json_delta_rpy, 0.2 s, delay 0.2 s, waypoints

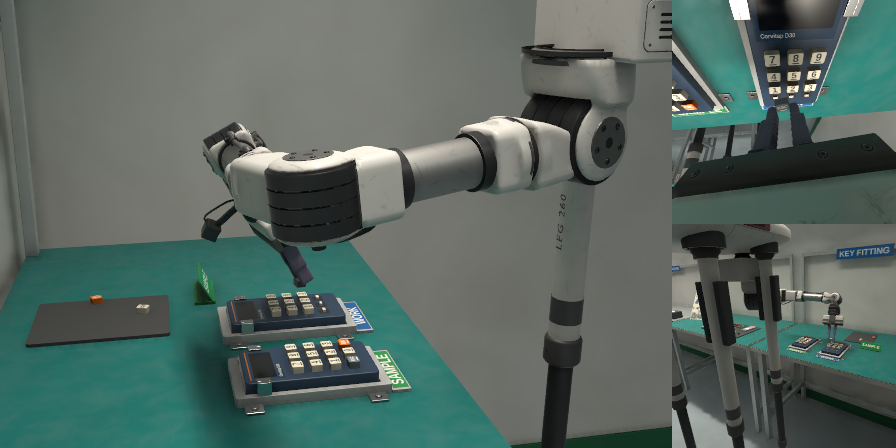R 497 -301 91, -47 -4 -88, 8 -100 0, 17. Base. Camera 844 863 508, -32 -91 -27, -94 33 0

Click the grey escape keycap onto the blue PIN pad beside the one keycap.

{"arm": {"position": {"x": -34.0, "y": 11.8, "z": -28.0}, "rotation": {"roll": 0.1, "pitch": 0.4, "yaw": -11.8}, "grip": 0.00}, "base": {"forward": 0.6, "left": 0.4, "turn_left": 0.0}}
